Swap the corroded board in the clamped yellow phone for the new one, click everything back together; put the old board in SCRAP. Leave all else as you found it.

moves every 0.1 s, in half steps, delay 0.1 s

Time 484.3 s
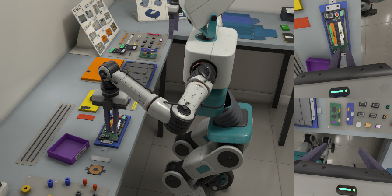C533 R543693723500600500526500597128e602659754 L473717529500600499598500480017e532672490

L503528508
L500518500
hold
hold
L500492500
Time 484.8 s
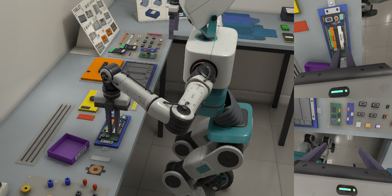C533 R543693723500600500526500597128e602659754 L473720530500600499598499480017e533673490

L500478500
L498476499501500503500
hold
hold
hold
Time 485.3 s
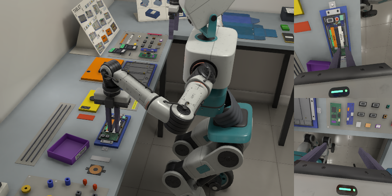C533 R543693723500600500526500597128e602659754 L473716530500600499598500480017e532672490

L500508500
L500514500
L500520500
L500522500
L500514500
hold
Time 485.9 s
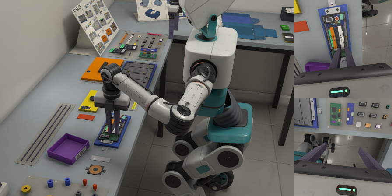C533 R543693723500600500526500597128e602659754 L473721530500600500598500480017e533673489

L500500500
hold
L500500500500500500483
hold
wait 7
L500490500
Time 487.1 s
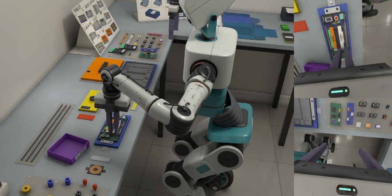C533 R543693723500600500526500597128e602659754 L473721530500600499598500480013e533673489

L497476501
L483464504
L464466509
L436478512
L413492515
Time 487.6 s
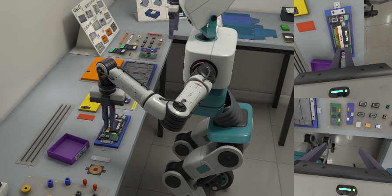C533 R543693723500600500526500597128e602659754 L466714532500600500598500480013e526669493

L408514518
L418532515e448480536
L446546510e472494521
L472550504e488502508
L491542501e501508498
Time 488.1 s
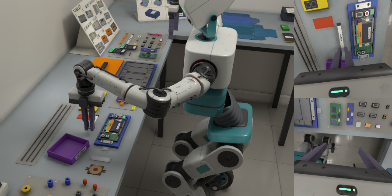C533 R543693723500600500526500597128e602659754 L449721535500600499598499480013e514665501

L497528501
hold
L500504500
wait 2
L500502500500500500510
L500502500500500500504
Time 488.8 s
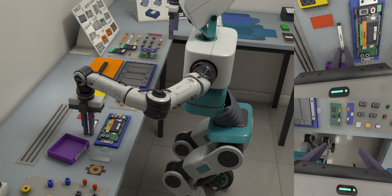C533 R543693723500600500526500597128e602659754 L448726535500600499598500480013e514666501

L500498500
L500490500
L505470498
L517446496
L540444493
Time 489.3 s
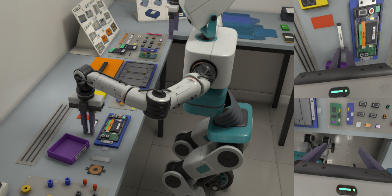C533 R543693723500600500526500597128e602659754 L448723535500600499598500480017e515665501

L571462487
L581490484
L568514488
L544528493
L519532497
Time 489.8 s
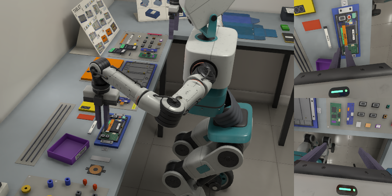C533 R543693723500600500526500597128e602659754 L465717532499600499598501480017e528670492

L504526500
L500512500
hold
hold
hold
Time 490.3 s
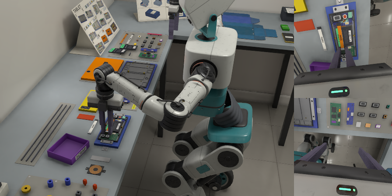C533 R543693723500600500526500597128e602659754 L467721531500600499598500480017e528671492

L500500500500500500483
hold
hold
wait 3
L500494500
L502484501
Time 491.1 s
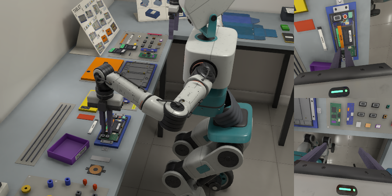C533 R543693723500600500526500597128e602659754 L467721531500600500598500480013e528671492

L491470501
L476464501
L449470502
L421482501e446464536
L410502503
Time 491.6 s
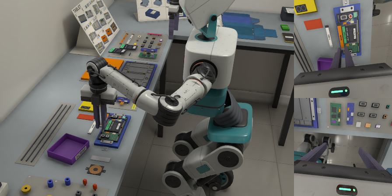C533 R543693723500600500526500597128e602659754 L456714532500600500598499480013e520665497

L412522502
L433542500
L461552499
L485548500
L496534500
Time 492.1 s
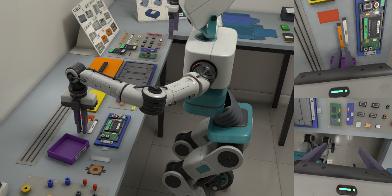C533 R543693723500600500526500597128e602659754 L442723532500600499598500480013e511665504

L498520499
hold
L500502500
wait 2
L500502500500500500510
L500502500500500500504
hold
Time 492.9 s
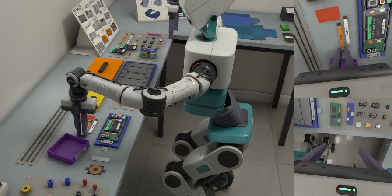C533 R543693723500600500526500597128e602659754 L441726532499600499598500480014e511666504

hold
L500494500
L500482500
L500480500
L500488500
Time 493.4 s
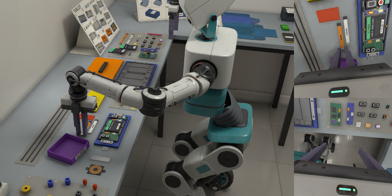C533 R543693723500600500526500597128e602659754 L441723532499600499598501480017e511665504

hold
hold
hold
L506482502500500500540
L513464505500498500540
L525462508500490500540
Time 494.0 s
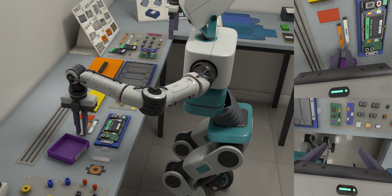C533 R543693723500600500526500597128e602659754 L442722532500600499598500480017e511664504

L533472510500482500540
L527484507501474498540
L517494507501468498523
L513498505500464500500e506494496
L515496506500464500500
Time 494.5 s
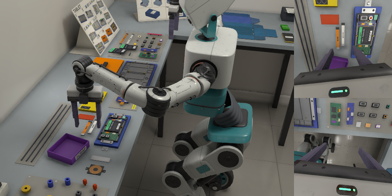C533 R543693723500600500526500597128e602659754 L448715534500600500600500499076e514664502

L516496504500464500500
L516498504501464498500
L517498505501464498500
L520498509500466500500
L521500507500466500500
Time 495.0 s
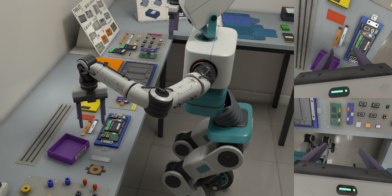C533 R543693723500600500526500597128e602659754 L453714536500600500593500536076e516664499

L523500508500464500500
L525500508500464500500
L525500508500464500500
L523500508501464498500
L520500509501464498500
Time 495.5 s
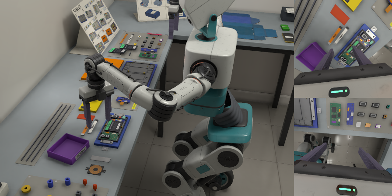C533 R543693723500600500526500597128e602659754 L459714538500600499578501562076e519665497

L518502508500464500500
L519502506500464500500
L517502505500466500500e508494497
L515502506501466498500
L513500505500464500500
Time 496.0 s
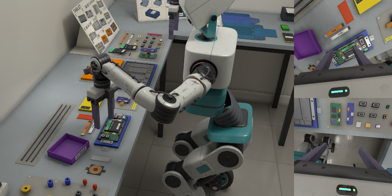C533 R543693723500600500526500597128e602659754 L464714540500600499550501586076e522665496

L514502504500464500500
L514502504500464500500
L515502506500468500500
L524512510500480500500
L534522512
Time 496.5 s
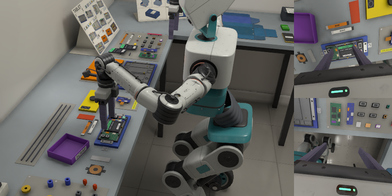C533 R543693723500600500526500597128e602659754 L468715541500600499521501598076e524667494

L526528506
L510528502
L502520501
hold
L500500500
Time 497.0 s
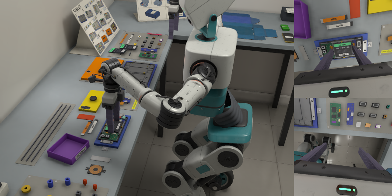C533 R543693723500600500526500597128e602659754 L473721543500600499519501598076e526669493

hold
L500500500500500500487
hold
hold
hold
L499500497
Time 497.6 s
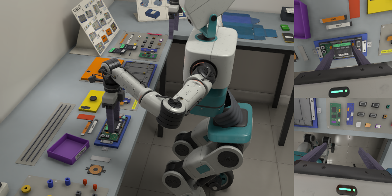C533 R543693723500600500526500597128e602659754 L473721543500600500520500598071e526669493

hold
L499500497500500500500
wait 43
L499498497
L499488497
L497476497
L483462499
L463448500
L434468507
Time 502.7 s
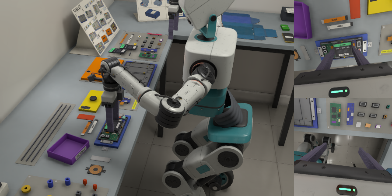C533 R543693722500600500526500597128e602659754 L471718543501600499520501598069e524668494

L409486509
L396494510e437466552
L391500510e436468560
L394514509e437482562
L405532510e442494560
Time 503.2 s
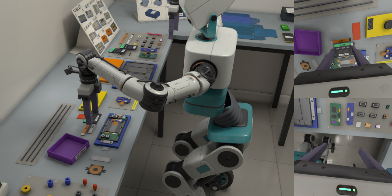C533 R543693723500600500526500597128e602660754 L445713546502600500520500598069e506659510

L435546505
L464552502
L485544500
L496528500
L500512500
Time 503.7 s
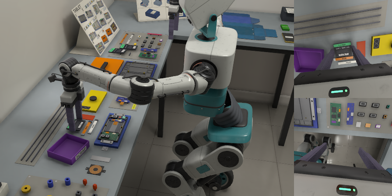C533 R543693723500600500526500597128e602659754 L433725547500600500520500598069e500662515

hold
hold
L501504498500500500510
L501504498500500500503
L501502498
L500490500
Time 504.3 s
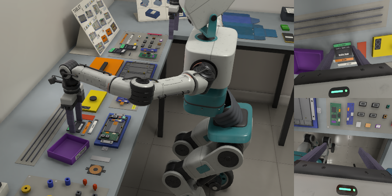C533 R543693723500600500526500597128e602659754 L433726547500600500520500598079e500662515

L500480500
L500484500
L500494500
hold
hold
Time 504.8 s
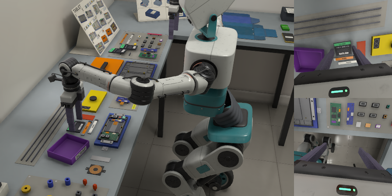C533 R543693723500600500526500597128e602659754 L433723547500600500520500598072e501661515

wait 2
L506480502500500500460
L519462506500500500460
L549458517500500500460
L577466524500500500460
L595482527500500500476e542496457
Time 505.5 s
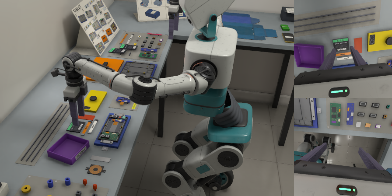C533 R543693723500600500526500597128e602659754 L440716549500600500520500598036e505660510

L604494531
L607502534
L602506532
L580516525
L558524518
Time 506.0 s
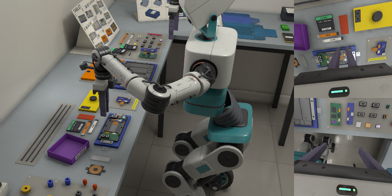C533 R543693723500600500526500597128e602659754 L467715557499600499520501598023e515662500

L531530509
L511530505
L502520501
hold
hold
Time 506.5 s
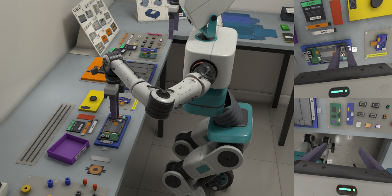C533 R543693723500600500526500597128e602659754 L473721559500600500520500598023e517664499

hold
L499500502500500500489
hold
hold
hold
hold
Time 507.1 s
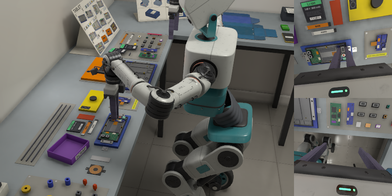C533 R543693723500600500526500597128e602659754 L472721559500600500520500598017e517664499

hold
L500494500
L500482500
L496472505
L487466514
L472472530e470470531
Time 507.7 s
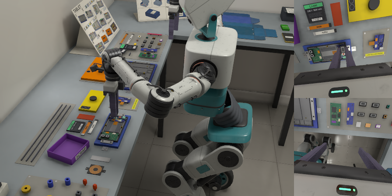C533 R543693723500600500526500597128e602659754 L471716560500600500520500598017e515662501

L454482548
L446502555
L450526552
L465542537
L481548520
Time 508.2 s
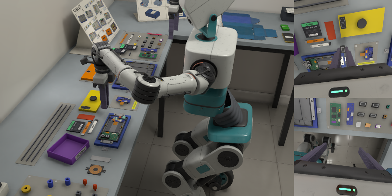C533 R543693723500600500526500597128e602659754 L459719573501600499520500598017e503658513

L492544508
L497532501
L500518500
L500508500
hold
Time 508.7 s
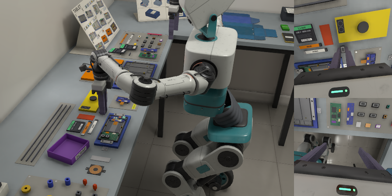C533 R543693723500600500526500597128e602659754 L458726574500600500520500598017e502660513

hold
L500502500500500500510
L500502500500500500503
L500496500
L500484500
L500480500
hold
L500498500
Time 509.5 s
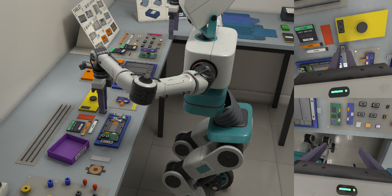C533 R543693723500600500526500597128e602659754 L458723574500600500520500598020e502660513

hold
hold
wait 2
L503482497e504486500
L510466491
L531460474
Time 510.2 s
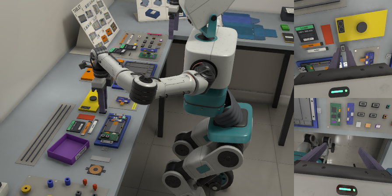C533 R543693723500600500526500597128e602659754 L459720574500600500520500598020e504658513

L551466456
L565480445
L567498444
L556514454
L539524469499500497500
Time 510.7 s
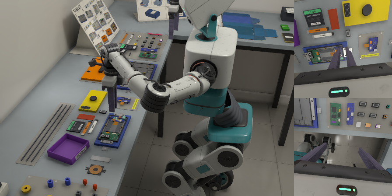C533 R543693723500600500526500597128e602659754 L473715561499600500520500598020e517663499

L520530483
L505530493
L500518500
hold
L500500500
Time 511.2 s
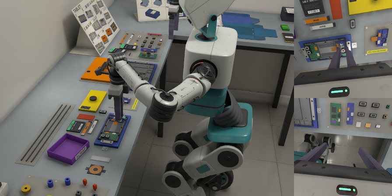C533 R543693723500600500526500597128e602659754 L477721558500600500520500598020e519665497

hold
L500500500500500500490
hold
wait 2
L500498500
L500488500
